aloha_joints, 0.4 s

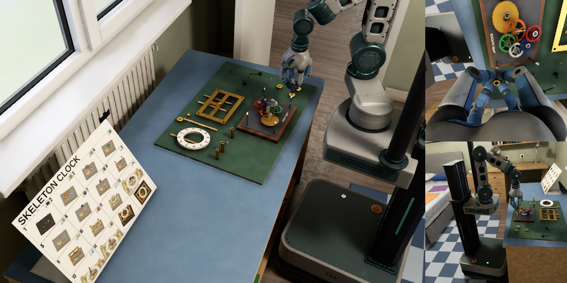R joints 60 -83 -8 141 1 47 72, 375 -58 151, 0 0 -100, 64 -77 0, 7, tips 0 -12 157, 13 0 157, 0 15 157, -13 0 157. Torso joints 524. Base. Camera -13 1253 1139, 35 -62 -70, -87 -49 0
[1.056, -1.443, -0.146, 2.454, 0.010, 0.823, 1.253, 0.05, 0.000, -0.012, 0.157, 0.013, 0.000, 0.157, 0.000, 0.015, 0.157, -0.013, 0.000, 0.157, 0.524, 0.000, 0.000, 0.000]

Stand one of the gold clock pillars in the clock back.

[1.041, -1.453, -0.115, 2.489, 0.030, 0.748, 1.265, 0.00, 0.000, -0.002, 0.151, -0.004, 0.001, 0.147, 0.000, -0.002, 0.147, 0.004, 0.001, 0.147, 0.524, 0.000, 0.000, 0.000]
